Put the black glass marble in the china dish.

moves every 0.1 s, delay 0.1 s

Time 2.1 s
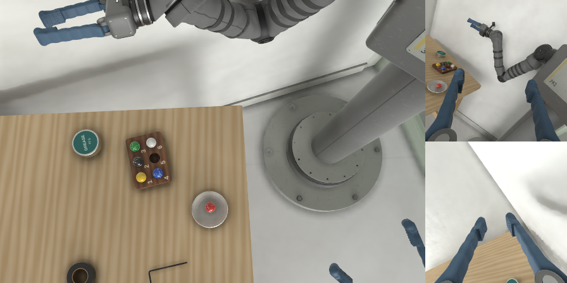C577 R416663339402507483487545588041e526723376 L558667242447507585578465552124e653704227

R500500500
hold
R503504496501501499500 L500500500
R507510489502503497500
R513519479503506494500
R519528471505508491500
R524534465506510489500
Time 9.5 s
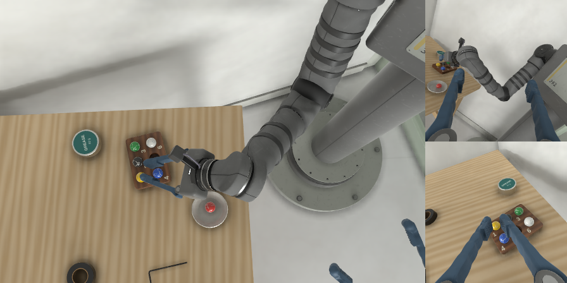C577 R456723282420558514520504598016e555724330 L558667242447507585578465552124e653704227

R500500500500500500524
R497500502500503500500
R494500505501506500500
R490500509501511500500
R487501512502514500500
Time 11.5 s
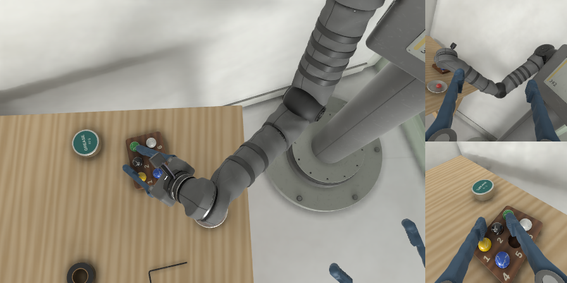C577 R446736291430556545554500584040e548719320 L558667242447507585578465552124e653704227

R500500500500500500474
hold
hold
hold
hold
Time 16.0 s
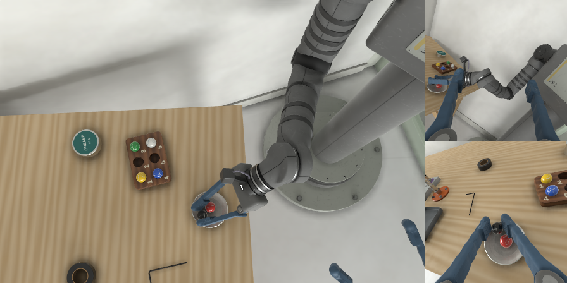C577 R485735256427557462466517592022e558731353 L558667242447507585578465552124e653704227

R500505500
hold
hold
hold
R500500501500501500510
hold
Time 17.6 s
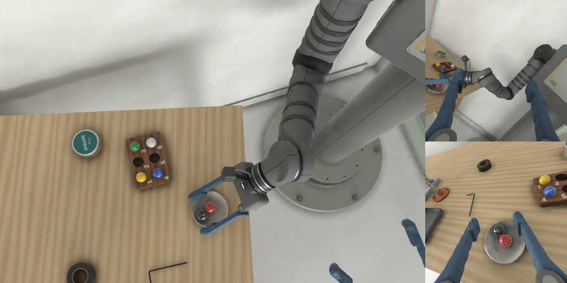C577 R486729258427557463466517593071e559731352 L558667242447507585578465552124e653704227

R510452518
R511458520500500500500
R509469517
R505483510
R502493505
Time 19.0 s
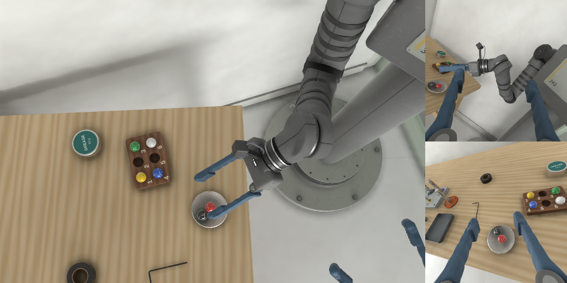C577 R491712265427557463466517593071e565730347 L558667242447507585578465552124e653704227

done
